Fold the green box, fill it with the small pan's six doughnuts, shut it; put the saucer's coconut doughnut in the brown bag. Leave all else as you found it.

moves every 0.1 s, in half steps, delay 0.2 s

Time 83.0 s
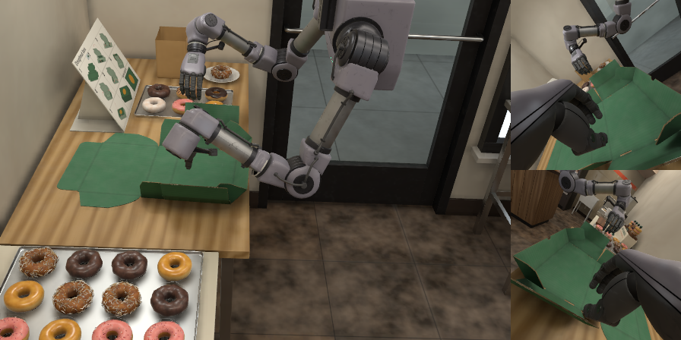C535 R461727685501599486492486401028t515524625i522567625m505568625r487568622l467569610e534710713 L465727589496595530507530405023t515473624i522434625m505435625r488434622l468434609e540715555

R472496480506500494500t500498500i500502500m500501500r500501500l500501500 L499482549503494499500t500502500i500499500m500499500r500499500l500499500
R467502477507498493500t500495500i500505500m500505500r500505500l499505500 L501494543503496499500t500504500i500496500m500496500r500496500l499496500
R462508474507496493500t500498500i500501500m500502500r500502500l500502500 L501506539t500501500i500499500m500499500r500499500l500499500
R460514470508496491500t500496500i500504500m500505500r500504500l499504500 L501514536t500505500i500495500m500495500r500495500l499495500
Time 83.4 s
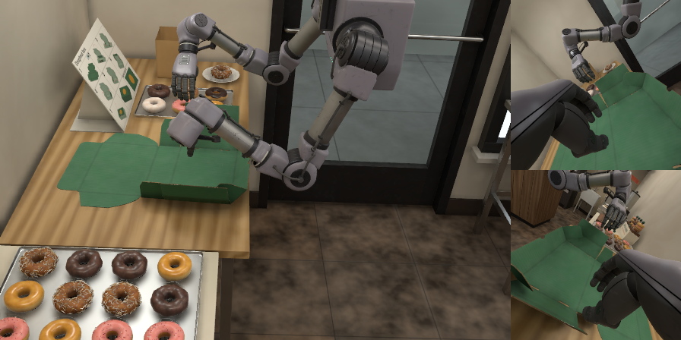C535 R455727681506599490492491401036t515521625i523571625m505571625r487571622l467572610e526709703 L465724600496595532511533406030t515476624i523430625m505431625r487431622l467430609e540717567

R457516470509496489500t500498500i500501500m500502500r500501500l500501500 L501516536t500502500i500499500m500499500r500499500l500499500
R456516469511496490500t500495500i500505500m500504500r500504500l499505500 L502516537t500505500i500496500m500496500r500496500l499496500
R461512473510496492500t500493500i501507500m500506500r499507500l499507500 L502514534t500506500i501494500m500494500r499494500l499494500
R476506482t500490500i501510500m500509500r499510500l498509500 L502508520t501509500i501490500m500490500r499490500l498491500
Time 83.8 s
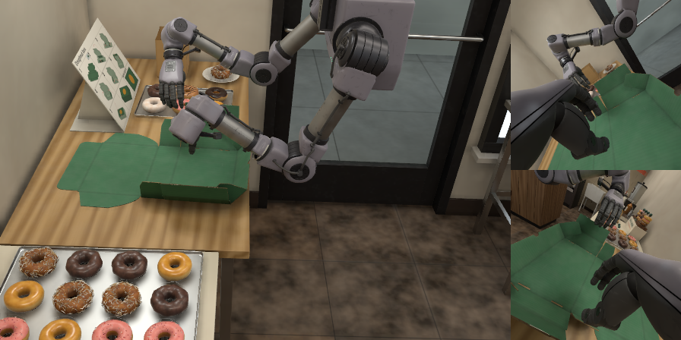C535 R446731675514599497495497400043t515517625i523574625m505575625r487575622l466575610e514703691 L465727608496594533511533406037t514480624i523427625m505428625r487427622l466427609e541717577

Rt500489500i501511500m500511500r499511500l498510500 Lt501511500i501489500m500489500r499489500l498491500
R500502500502500501500t500488500i501511500m500511500r499511500 L500500500t500512500i501489500m500489500r499489500l498490500
Rt500490500i501509500m500510500r499509499l499505499 Lt500512500i501489500m500489500r499489500l498491499
Rt500495500l499505498 Lm500491500r499492500l499493499
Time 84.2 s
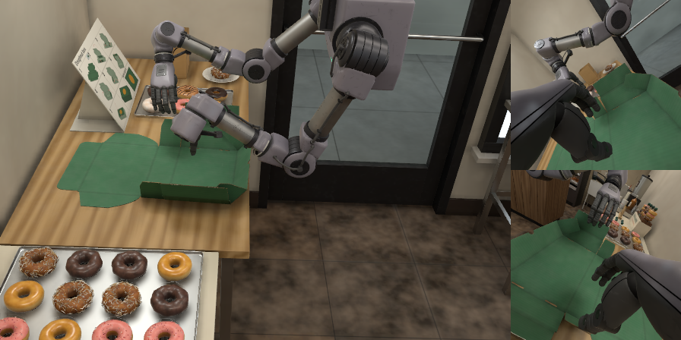C535 R443731672516599499496500400068t515504625i524588625m505587625r486588622l463588609e510700687 L465728610496594533511533406062t515492625i524414626m505415626r486415622l464415609e541717581

Rt501499500r500503500 Lm500495500l499496499
hold
R500514500t500499500i500502500m500502500r500502500 L501522503t500502500i500498500m500498500r500497500l499497499
R501542498r500502500 L502558508t500502500
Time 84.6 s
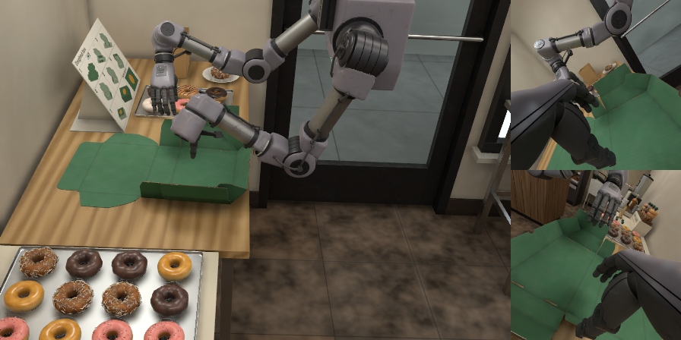C535 R443731673516599500496500400079t515500625i525593625m505593625r485594622l462592608e511700687 L465728610496594533511533406078t515500624i525407625m505407626r485407622l462408608e541717581

R504562498t500497500i500504500m500504500r500504500l500502500 L503584514t500503500i500497500m500496500r500497500l499496499
R504568498 L503592514t500503500i500497500r500498500
R501558498l499502499 L500584512r500498500
R501548498 L502572508
